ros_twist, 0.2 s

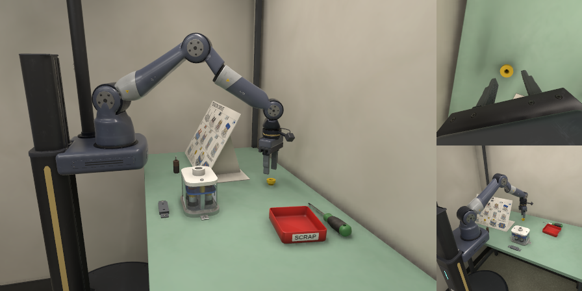R 619 -187 886, 0 0 -100, -75 -66 0, 54. Base. Camera 174 -1201 1276, 23 94 -27, 97 -23 0

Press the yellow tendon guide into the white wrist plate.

twist: {linear: {x: 0.023, y: 0.014, z: -0.010}, angular: {x: 0.00, y: -0.01, z: 0.19}}
gripper: {position: 0.054}
cmd_vel: {linear: {x: 0.000, y: 0.000}, angular: {z: 0.00}}
